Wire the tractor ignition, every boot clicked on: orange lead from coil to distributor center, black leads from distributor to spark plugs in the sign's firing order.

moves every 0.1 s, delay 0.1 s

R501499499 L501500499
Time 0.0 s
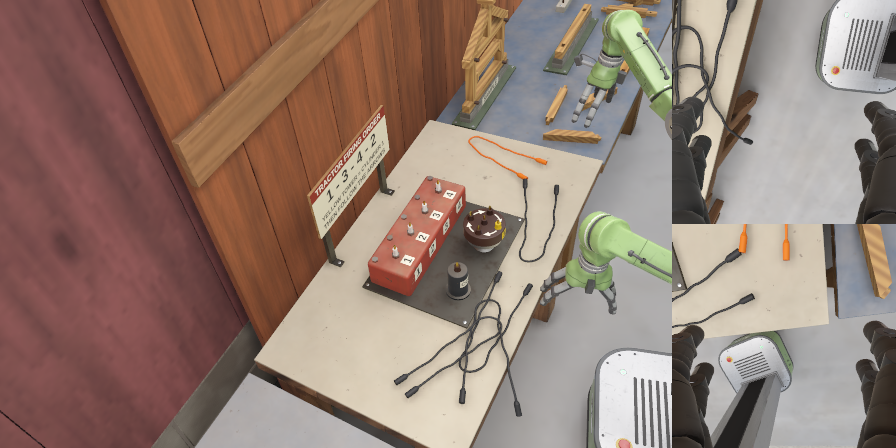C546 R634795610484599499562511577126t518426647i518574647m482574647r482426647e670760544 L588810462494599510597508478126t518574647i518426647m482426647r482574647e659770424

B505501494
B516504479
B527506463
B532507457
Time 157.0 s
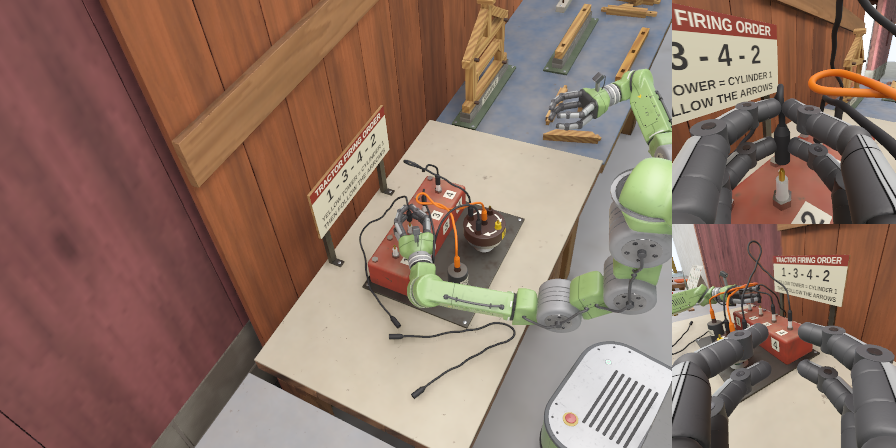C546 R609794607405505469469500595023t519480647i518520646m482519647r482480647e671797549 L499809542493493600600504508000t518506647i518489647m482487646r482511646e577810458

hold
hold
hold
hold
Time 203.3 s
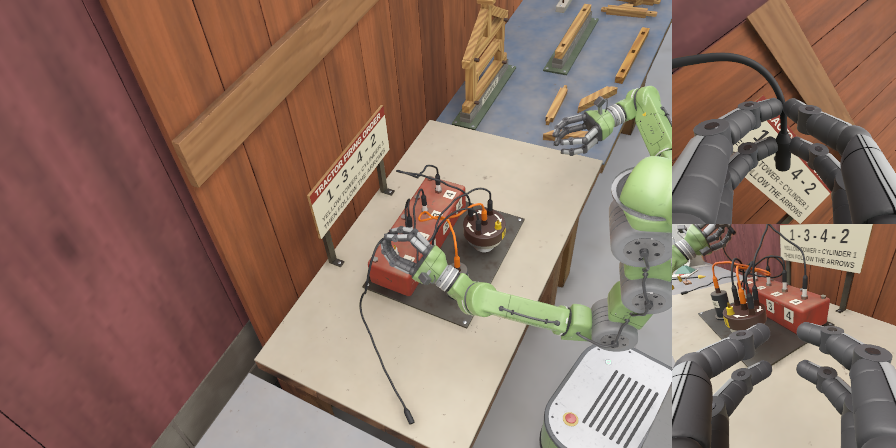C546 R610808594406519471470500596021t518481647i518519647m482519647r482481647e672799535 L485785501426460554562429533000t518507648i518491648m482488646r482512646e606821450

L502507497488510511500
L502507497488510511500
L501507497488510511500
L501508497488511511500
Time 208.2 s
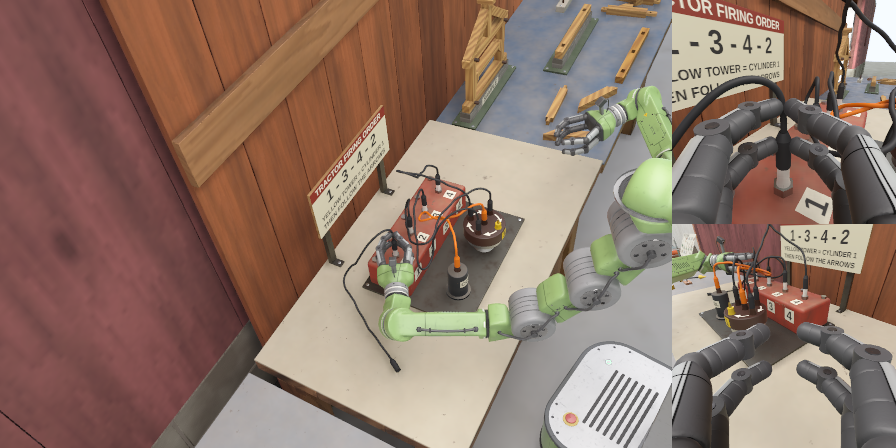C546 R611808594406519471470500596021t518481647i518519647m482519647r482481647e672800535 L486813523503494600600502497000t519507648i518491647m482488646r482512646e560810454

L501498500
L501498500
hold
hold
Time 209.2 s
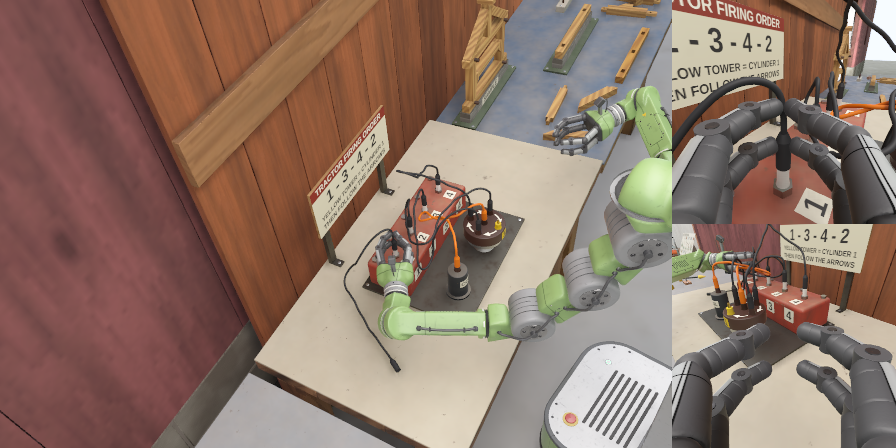C546 R610808594406519471470500596021t518481647i518519647m482519647r482481647e672800535 L486813523503496600600501497000t519507648i518491647m482488646r482512646e561810454

L502502499t500506497i500498497m500500499r500500498
Lt500512499i500489499m500492501r500507500
Lt500513500i500487501m500492501r500508501
L501501499t500509501i500487501m500492501r500508501
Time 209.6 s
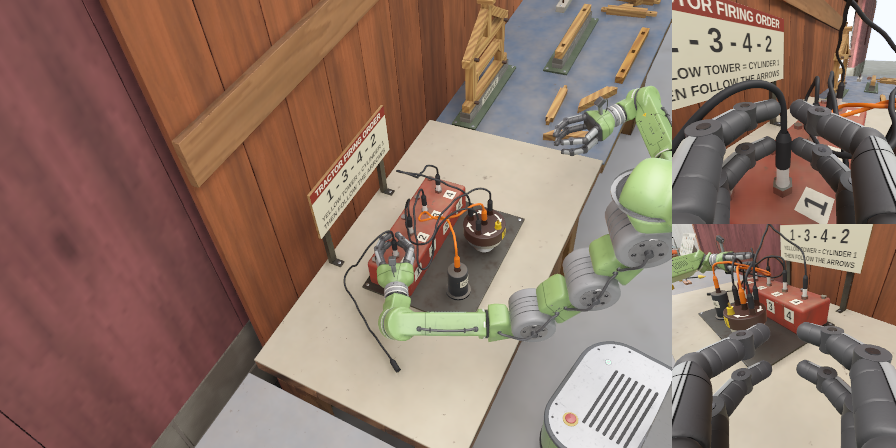C546 R610808594406519471470500596021t518481647i518519647m482519647r482481647e672800535 L486813523503495600600501497013t519515646i518486645m482484646r482516646e561810454

L501498498t500502501i500495501m500497501r500503501
L501496496t500499500i500500501
L501495491i500502500m500501500r500499500
L501494486t500501500i500501500m500500499r500501500
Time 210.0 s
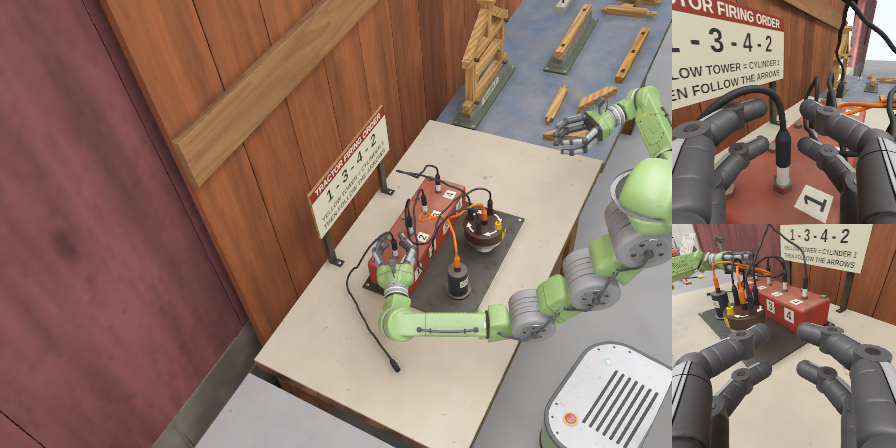C546 R610808594406519471470500596021t518481647i518519647m482519647r482481647e672800535 L486813522503496600600501497025t519520647i518479647m482479647r482520647e561810453

L501495477
L501496468i500499500m500499500r500501500
L501496459
L501497454499500500500
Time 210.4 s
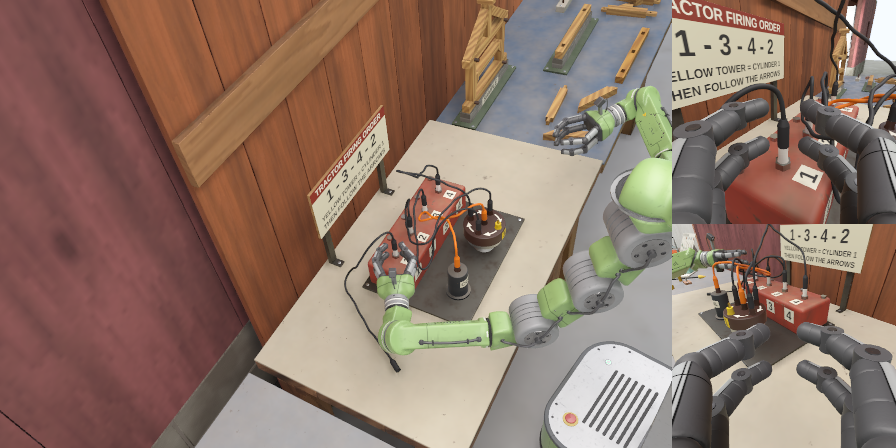C546 R610808594406519471470500596021t518481647i518519647m482519647r482481647e672800535 L486811510503496600600501497025t519521647i518479647m482479646r482521647e561810450

L500498461495499499500
L499500473490498498500
L499502483485497497500
L499503489482496496500
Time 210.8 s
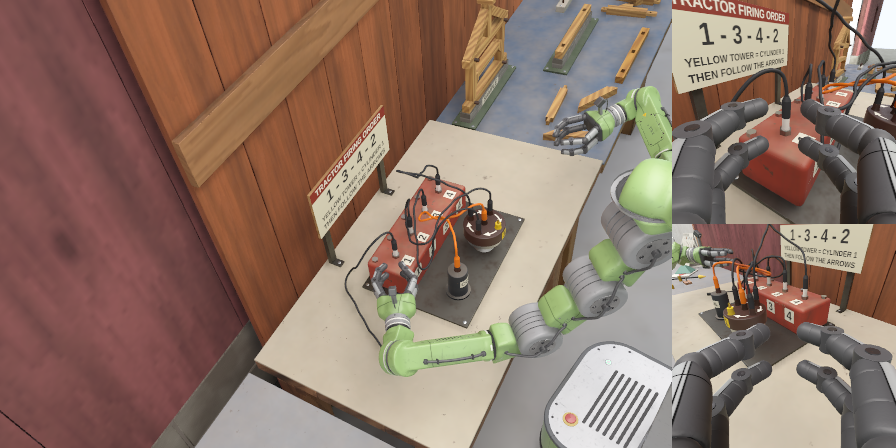C546 R610808594406519471470500596021t518481647i518519647m482519647r482481647e672800535 L484812495500506600600499500026t519521647i518479647m482479647r482521647e561809443

L498504490482495496500
L497505489482496496500
L496507488482496496500
L496507487481496496500
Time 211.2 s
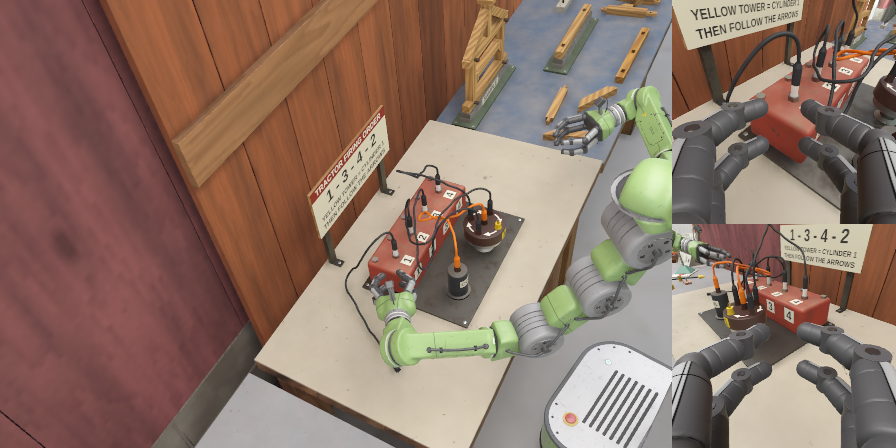C546 R610808594406519471470500596021t518481647i518519647m482519647r482481647e672800535 L482815490495534594600494507026t519521647i518479647m482479647r482521647e561809443

L496509487481496496500
L496509486482495496500
L496510485482495496500
L496511484481496496500
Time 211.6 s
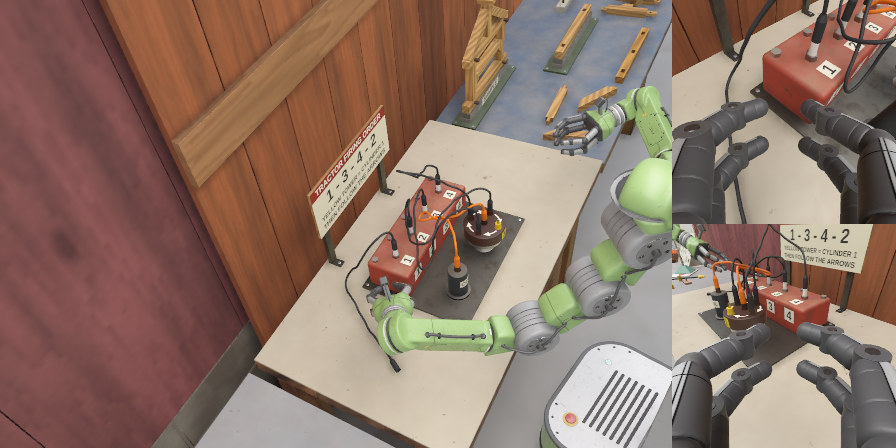C546 R610808594406519471470500596021t518481647i518519647m482519647r482481647e672800535 L480820484491559580598492516026t519521647i518479647m482479647r482521647e559806443

L496512483481496496500
L497512482482496496500
L497512482482496496500
L498511482481496496500
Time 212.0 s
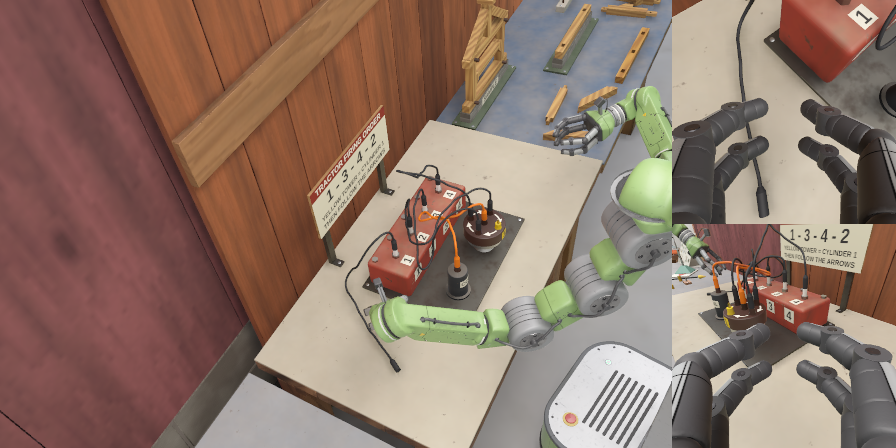C546 R610808594406519471470500596021t518481647i518519647m482519647r482481647e672800535 L478826475491579560597493525026t519521647i518479647m482479647r482521647e556804444

L499511483481496495500
L499512484482496495500
L499511486482497495500
L500511487481497495500
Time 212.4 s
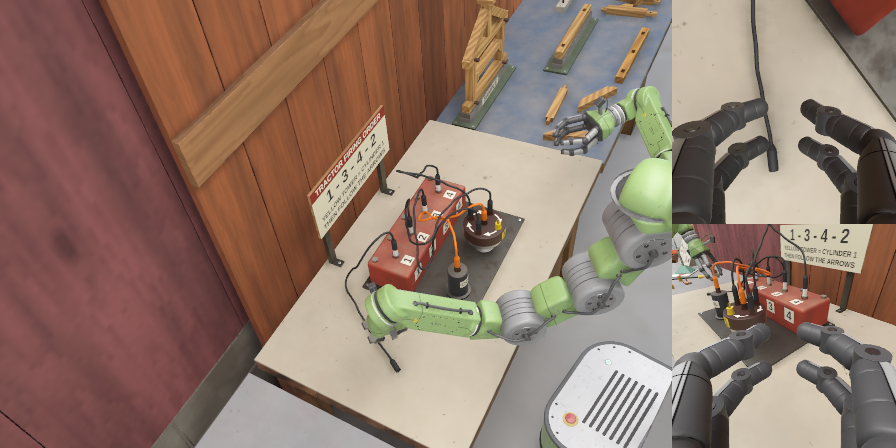C546 R610808594406519471470500596021t518481647i518519647m482519647r482481647e672800535 L476832467494593536595494532026t519521647i518479647m482479647r482521647e553801447

L501511489481496496500
L501511491482496496500
L501512493485497496500
L501512496488498497500
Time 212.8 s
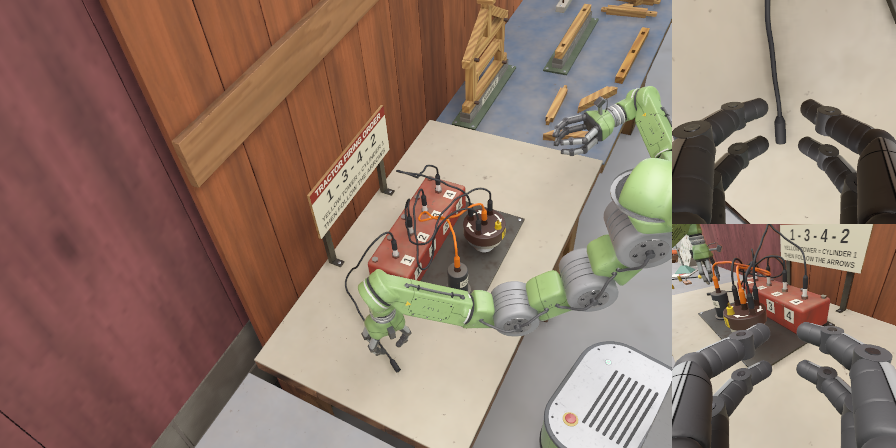C546 R610808594406519471470500596021t518481647i518519647m482519647r482481647e672800535 L476838462499600509592498538026t519521647i518479647m482479647r482521647e550799452

L501507498493499499500
hold
L501499499
hold
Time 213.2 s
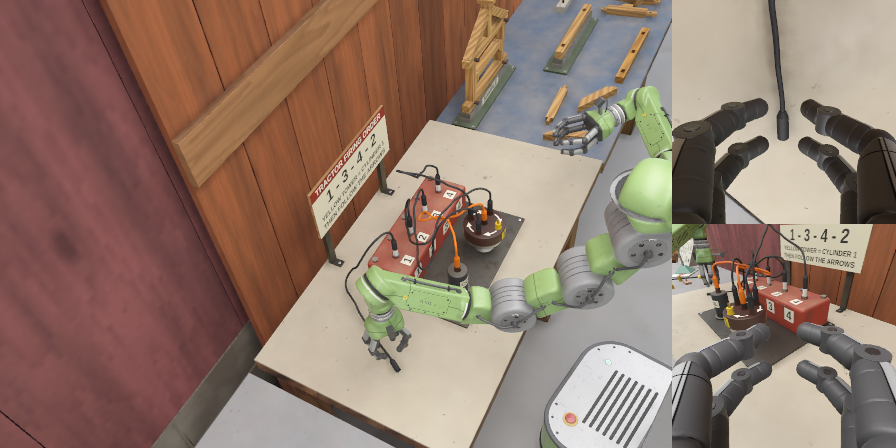C546 R610808594406519471470500596021t518481647i518519647m482519647r482481647e672800535 L476841461500600500592500539026t519521647i518479647m482479647r482521647e550799454

L501501500t500498500i500503500m500503500r500497500
L500511499502498501500t500495499i500508498m500508498r500492498
L500522498503496502500t500498500i500502500m500502500r500498500
L501525498502496501500
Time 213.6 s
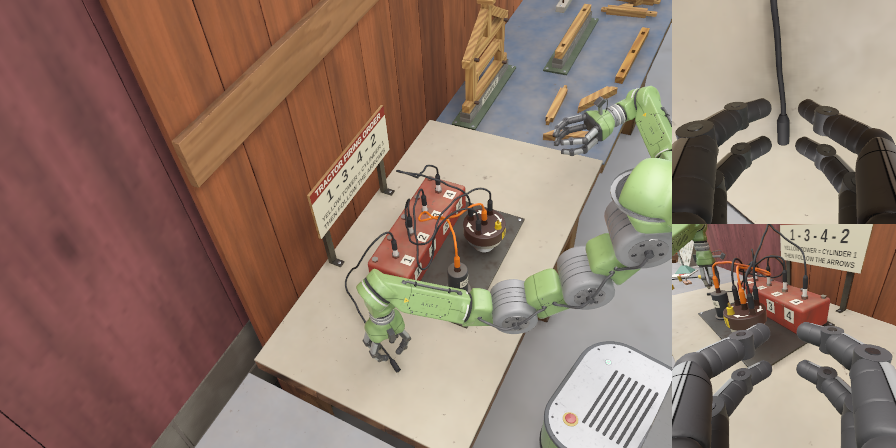C546 R610808594406519471470500596021t518481647i518519647m482519647r482481647e672800535 L476845461500600502591500541019t519518646i518483646m482483646r482517646e550800454

L501522499
L501514500500500501500r500501500
L501507501
hold
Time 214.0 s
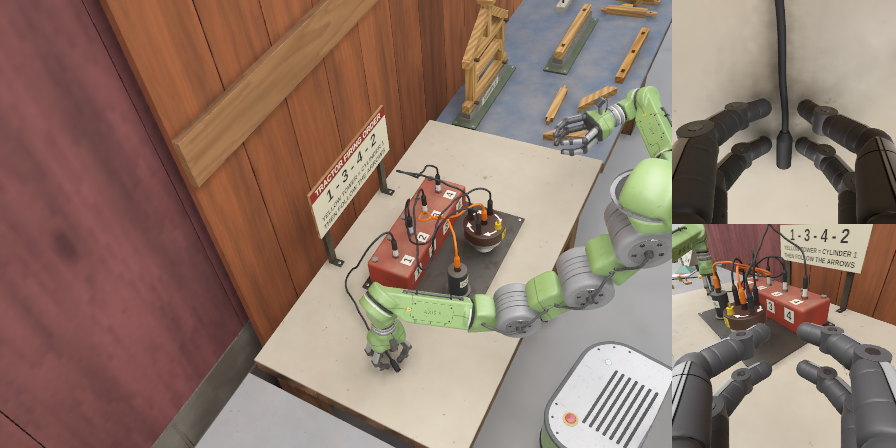C546 R610808594406519471470500596021t518481647i518519647m482519647r482481647e672800535 L475853460499600503590500544021t519518647i518482647m482482647r482518647e552803453

hold
hold
Lt500497500i500503500m500503500r500498500
Lt500495500i500505500m500505500r500496500
Lt500495500i500505500
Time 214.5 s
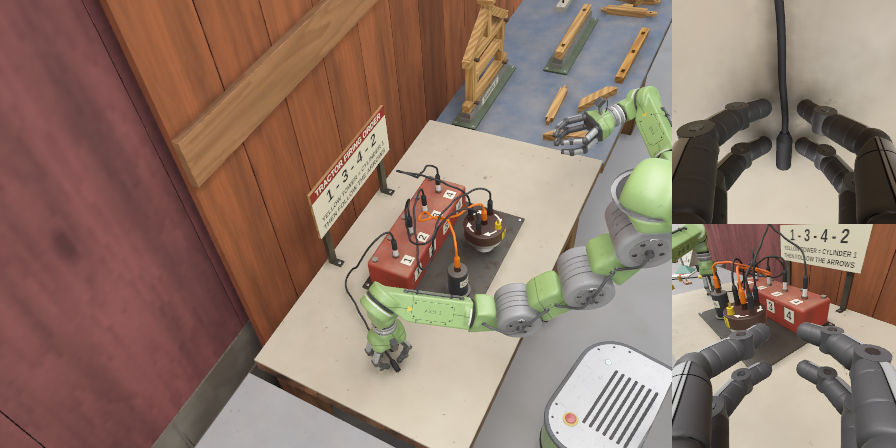C546 R610808594406519471470500596021t518481647i518519647m482519647r482481647e672800535 L475853460498600502590500544018t519517647i518483647m482482647r482518646e552803453

Lt500495500i500505500m500505500r500496500
Lt500495500i500505500m500505500r500496500
Lt500495500i500505500m500505500r500496500
Lt500495500i500505500m500500499r500501500
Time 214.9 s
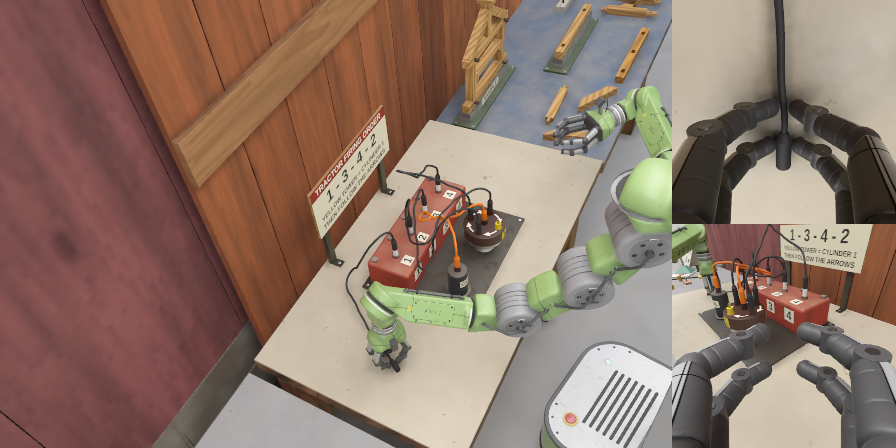C546 R610808594406519471470500596021t518481647i518519647m482519647r482481647e672800535 L475853460498600502590501544006t519510647i518489647m482486647r482515647e552803453

L502502500t500494500i500506500r500501500
Lt500494500i500507500
Lt500495499i500508499
Lt500490495i500513494m500509497r500490496
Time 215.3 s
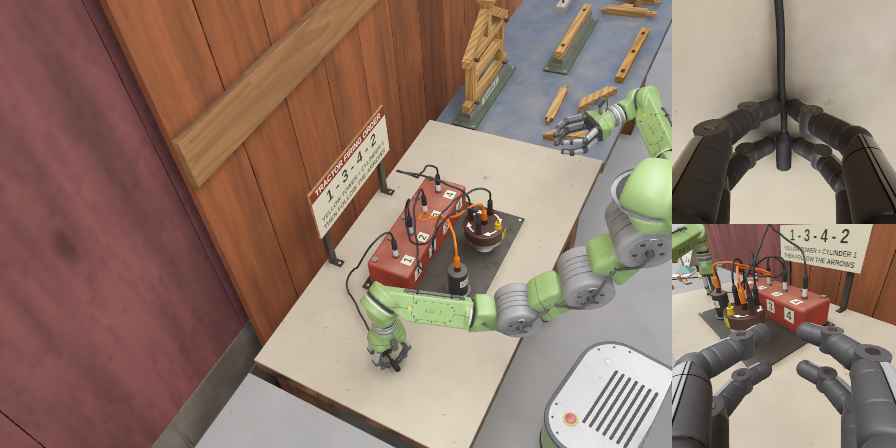C546 R610808594406519471470500596021t518481647i518519647m482519647r482481647e672800535 L475853461498600503590501544003t518508649i518490649m482486646r482515647e552803453

Lt500479488i500528484m500524489r500474488
Lt500470481i500540472m500536479r500463478
Lt500468480i500543469m500538476r500462476
Lt500468480
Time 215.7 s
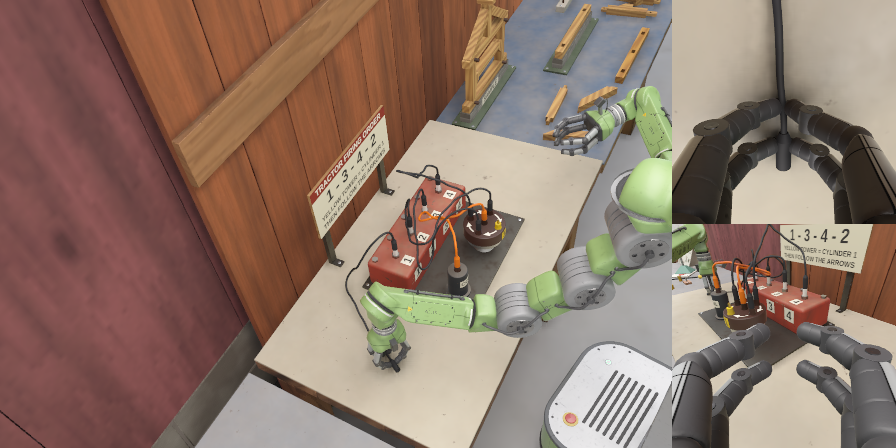C546 R610808594406519471470500596021t518481647i518519647m482519647r482481647e672800535 L475853460498600503590501544001t518507648i518490648m482488645r482512645e552803453

hold
hold
hold
L502492499504501500500
L503482499508502501500
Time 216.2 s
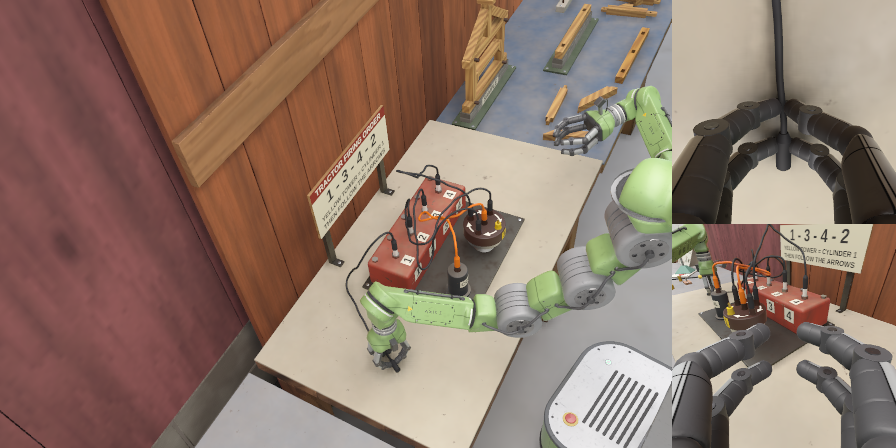C546 R610808594406519471470500596021t518481647i518519647m482519647r482481647e672800535 L476853461498600504590500543001t518507648i518490648m482489645r482512645e552803453

L509473501512503503500
L518471504515504504500e514508489
L529472508517504504500e522513490
L537474513517505504500
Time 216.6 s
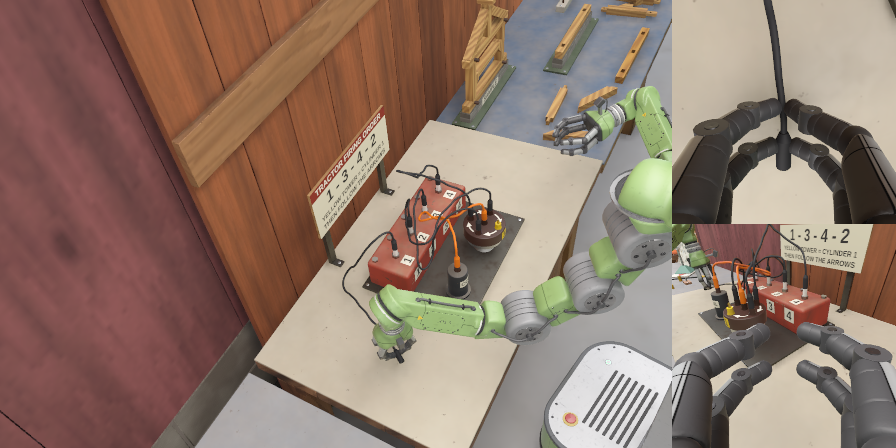C546 R610808594406519471470500596021t518481647i518519647m482519647r482481647e672800535 L481842462494597523592497539001t518507648i518490648m482489645r482512645e556805449

L542477516517505504500
L544479518518505503500
L543478519518505503500
L542477519518505503500
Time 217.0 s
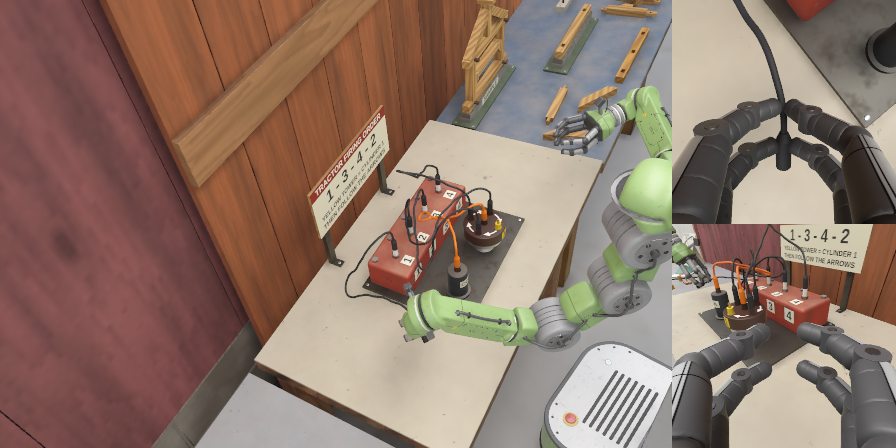C546 R610808594406519471470500596021t518481647i518519647m482519647r482481647e672800535 L499831469491587548595493531001t518507648i518490648m482489645r482512645e571810446

L541478520518504503500
L542479521517504503500
L542480523517505504500
L542480525517505504500
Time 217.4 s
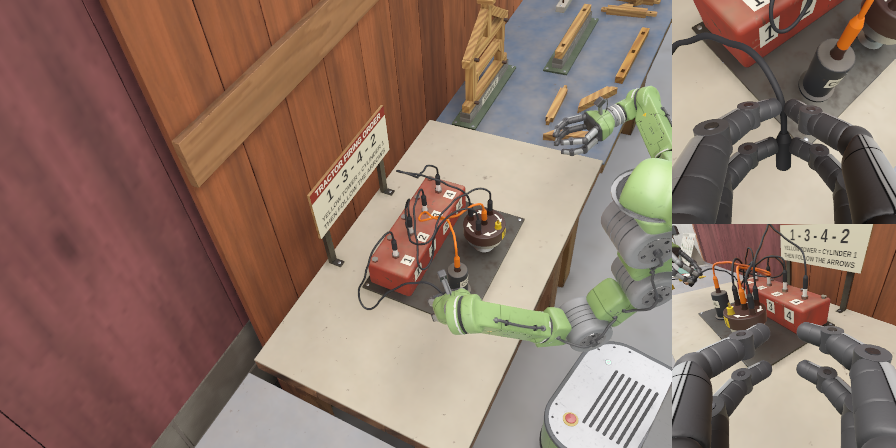C546 R610808594406519471470500596021t518481647i518519647m482519647r482481647e672800535 L517821478490572568597492523001t518507648i518490648m482489645r482512645e588813446

L541482527517505503500
Re500501500 L539485529517505503500e542498509
L535488531518505504500
L532490533519505505500
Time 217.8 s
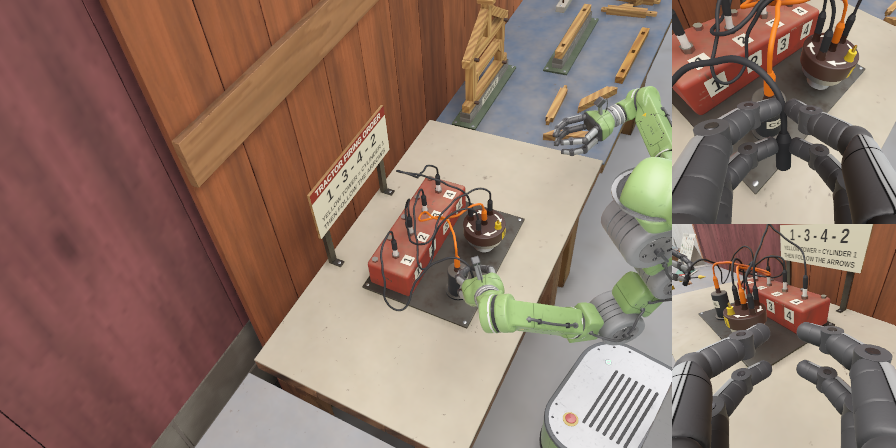C546 R610808594406519471470500596021t518481647i518519647m482519647r482481647e672800535 L535813490492553585599492515001t518507648i518490648m482489645r482512645e606814450

L529494536519506504500
L526495538518505504500
L525496540518505504500
L525497543517505504500
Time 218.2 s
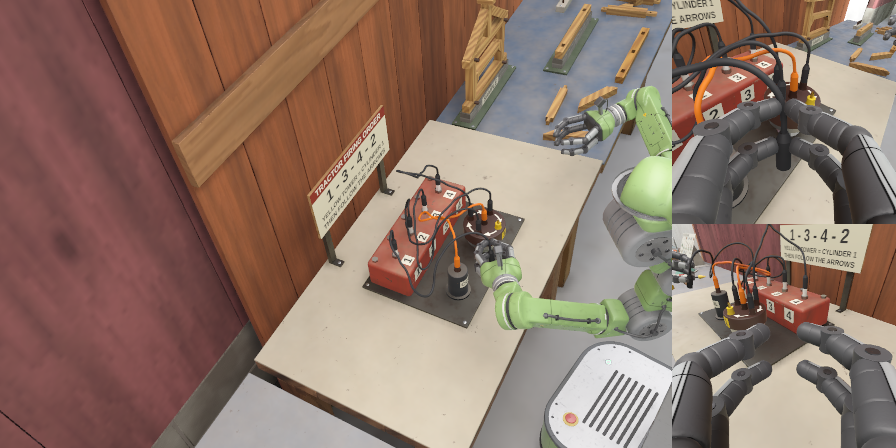C546 R610808594406519471470500596021t518481647i518519647m482519647r482481647e672800535 L547810507496527596600495506001t518507648i518490648m482489645r482512645e622815451

L522498545516504504500
L518499545514503504500
L512501542511503503500
L506503538509502502500
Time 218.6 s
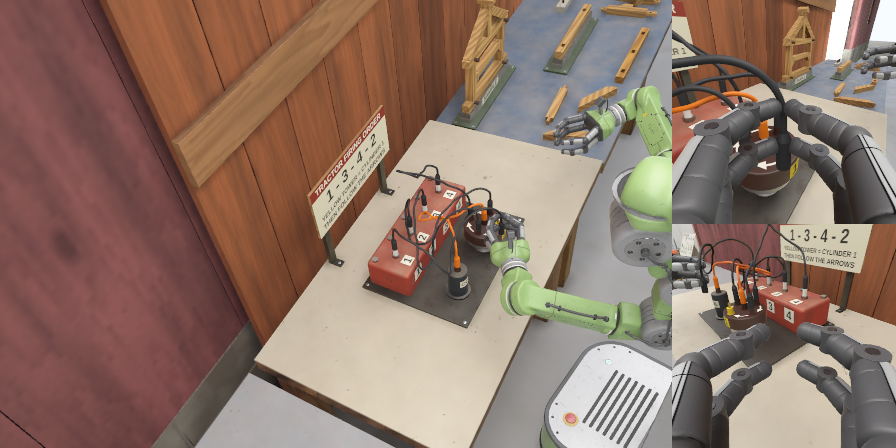C546 R611808594406519471470500596021t518481647i518519647m482519647r482481647e672800535 L557808527501506600600500499001t518507648i518490648m482489645r482512645e630815444

L501503532507501501500
L499503524504501501500
L499502513502501501500
hold
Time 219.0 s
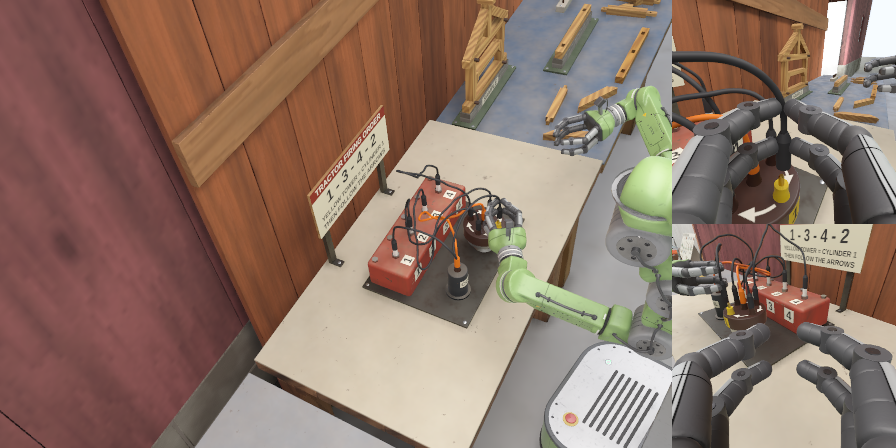C546 R610808594406519471470500596021t518481647i518519647m482519647r482481647e672800535 L558809539503497600600502497001t518507648i518490648m482489645r482512645e624817440

hold
L501499499
hold
hold
L500500499
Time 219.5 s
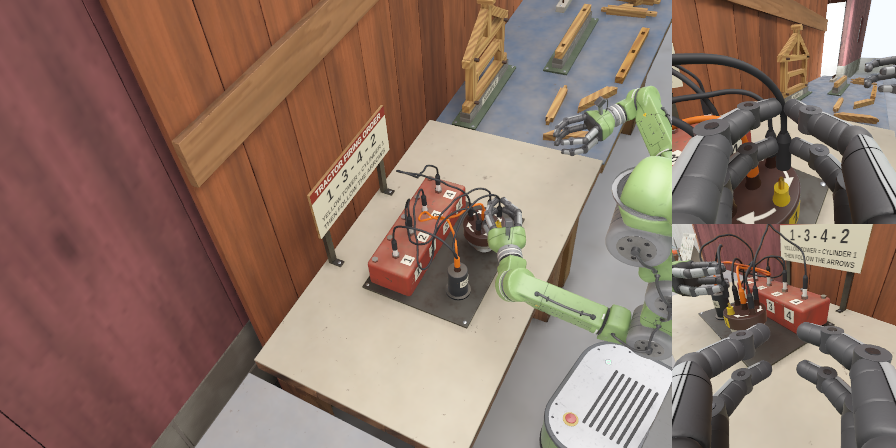C546 R610808594406519471470500596021t518481647i518519647m482519647r482481647e672800535 L558810540503497600600502497001t518507648i518490648m482489645r482512645e623817440

hold
hold
L500499499t500469480
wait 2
L500500499
L500502499
L499506499
L499508499
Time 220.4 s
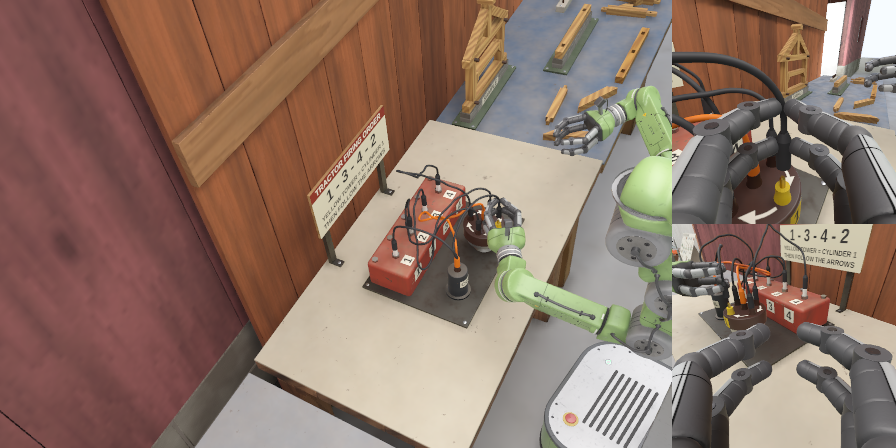C546 R610808594406519471470500596021t518481647i518519647m482519647r482481647e672800535 L558810539503497600600502497001t518507648i518490648m482489645r482512645e623817441

L500508499
L500507499
L500507499
L501508500
